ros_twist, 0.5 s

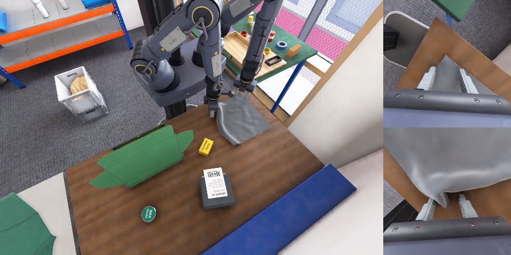R 284 -3 15, 0 0 -100, 79 -61 0, 50. L 311 200 16, 0 -1 -100, 92 38 -1, 49. Base. Camera 686 -413 784, -43 29 -86, 61 79 -4

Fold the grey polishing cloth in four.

right_twist: {linear: {x: 0.031, y: -0.008, z: 0.068}, angular: {x: 0.00, y: 0.00, z: 0.16}}
right_gripper: {position: 0.050}
left_twist: {linear: {x: 0.032, y: -0.003, z: 0.066}, angular: {x: 0.00, y: 0.00, z: -0.17}}
left_gripper: {position: 0.050}
cmd_vel: {linear: {x: 0.000, y: 0.000}, angular: {z: 0.000}}
